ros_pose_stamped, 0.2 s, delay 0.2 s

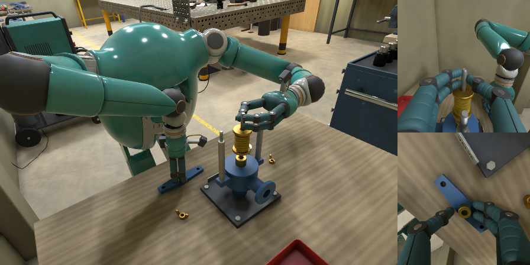R 336 -81 31, -1 0 -100, 82 -57 -1, 34, tips 0 -26 146, 12 25 147, -12 25 147. L 484 26 245, -1 -100 -1, -100 1 1, 5, tips 0 12 145, 12 -10 146, -12 -10 147. Base. Camera 822 -314 536, -70 44 -56, 57 82 -6
right_pose: {position: {x: 0.3356, y: -0.0809, z: 0.0311}, orientation: {x: -0.887, y: -0.461, z: 0.003, w: 0.002}}
right_gripper: {position: 0.0342}
right_thumb: {thumb_x: 0.0000, thumb_y: -0.0260, thumb_z: 0.1457}
right_index: {index_x: 0.0115, index_y: 0.0252, index_z: 0.1467}
right_middle: {middle_x: -0.0115, middle_y: 0.0253, middle_z: 0.1469}
left_pose: {position: {x: 0.4844, y: 0.0261, z: 0.2449}, orientation: {x: 0.503, y: -0.502, z: 0.494, w: 0.502}}
left_gripper: {position: 0.0051}
left_thumb: {thumb_x: 0.0000, thumb_y: 0.0120, thumb_z: 0.1452}
left_index: {index_x: 0.0115, index_y: -0.0102, index_z: 0.1464}
left_middle: {middle_x: -0.0115, middle_y: -0.0103, middle_z: 0.1467}
base: {forward: 0.0000, left: 0.0000, turn_left: 0.000}

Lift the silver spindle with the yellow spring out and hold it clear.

right_pose: {position: {x: 0.3355, y: -0.0810, z: 0.0334}, orientation: {x: -0.887, y: -0.461, z: 0.003, w: 0.002}}
right_gripper: {position: 0.0344}
right_thumb: {thumb_x: 0.0000, thumb_y: -0.0258, thumb_z: 0.1457}
right_index: {index_x: 0.0115, index_y: 0.0253, index_z: 0.1466}
right_middle: {middle_x: -0.0115, middle_y: 0.0264, middle_z: 0.1469}
left_pose: {position: {x: 0.4859, y: 0.0259, z: 0.2895}, orientation: {x: 0.502, y: -0.501, z: 0.496, w: 0.501}}
left_gripper: {position: 0.0000}
left_thumb: {thumb_x: 0.0000, thumb_y: 0.0015, thumb_z: 0.1406}
left_index: {index_x: 0.0115, index_y: -0.0022, index_z: 0.1434}
left_middle: {middle_x: -0.0115, middle_y: -0.0014, middle_z: 0.1431}
